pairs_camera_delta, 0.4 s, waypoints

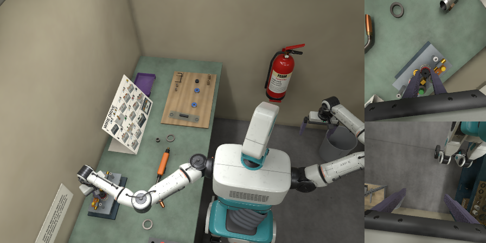R 711 67 1581, 7 57 82, -98 -11 16, 128. L -431 388 1577, 7 57 82, -73 58 -35, 33. Base. Camera 1600, -7 -57 -82

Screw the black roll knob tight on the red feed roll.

R: position x=+0 y=+0 z=+0 | L: position x=+0 y=+0 z=+0 rotation rx=-3.7 ry=-29.0 rz=-41.8 | base forward=+0 left=+0 turn_left=+0.0
